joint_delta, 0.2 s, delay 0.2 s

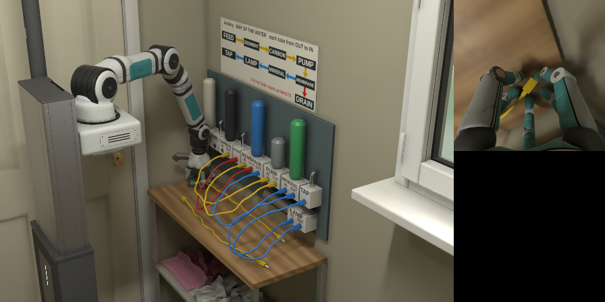R joints -27 83 69 16 23 6, 588 305 819, 5 14 -99, 99 11 6, 40, tips 0 -28 147, 26 -8 146, 16 22 147, -16 23 147, -26 -9 147. Torso joints 935. Base. Camera -578 -1834 1956, 48 79 -38, 85 -52 -1

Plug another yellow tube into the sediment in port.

R500504495496501504497t500503500i498501500m499498500r501498500l502501500 B500500500
